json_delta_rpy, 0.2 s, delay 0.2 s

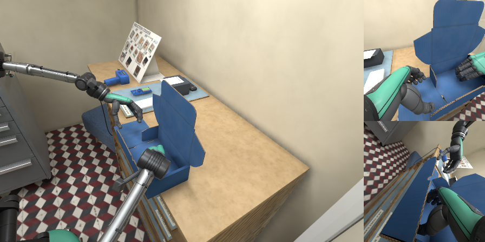R 575 -47 817, 36 1 -93, 4 100 3, 67, tips 12 7 124, 19 88 125, 4 89 125, -13 90 122, -27 90 109. L 560 171 878, 3 -57 -82, -99 7 -9, 64, tips 15 -8 124, 21 -86 125, 4 -86 126, -13 -87 122, -27 -89 109. Base. Camera 394 -428 1366, 45 65 -61, 85 -52 7

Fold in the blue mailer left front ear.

{"right": {"grip": 0.71}, "left": {"position": {"x": -37.0, "y": 10.7, "z": -8.4}, "rotation": {"roll": 6.4, "pitch": -3.9, "yaw": 0.0}, "grip": 0.67}}
